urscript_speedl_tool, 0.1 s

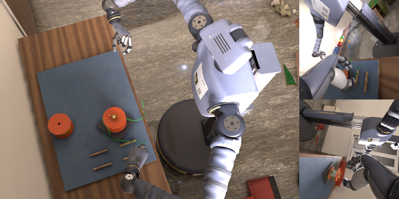R -130 1345 783, -27 53 -80, 93 -8 -37, 37, tips 15 21 124, 24 72 126, 6 73 126, -10 40 66, -22 39 60. L -37 1413 279, -20 93 30, -50 17 -85, 31, tips 15 -24 124, 23 -71 126, 6 -70 125, -10 -40 66, -21 -39 59. Base. Camera 2355, 1 93 36, 100 -1 0

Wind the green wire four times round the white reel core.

speedl(in_tool([0.000, 0.000, 0.000, 0.00, 0.00, 0.00]), a=5) # right
rq_move(159) # right
set_thumb([0.000, 0.000, 0.000]) # right
set_index([0.000, 0.000, 0.000]) # right
set_middle([0.000, 0.000, 0.000]) # right
set_ring([0.000, 0.000, 0.000]) # right
set_little([0.000, 0.000, 0.000]) # right
speedl(in_tool([0.021, -0.044, 0.026, -0.08, 0.01, 0.64]), a=5) # left
rq_move(168) # left
set_thumb([0.000, 0.000, 0.000]) # left
set_index([0.000, 0.000, 0.000]) # left
set_middle([0.000, 0.000, 0.000]) # left
set_ring([0.000, 0.000, 0.000]) # left
set_little([0.000, 0.000, 0.000]) # left
set_base([0.000, 0.000, 0.00])
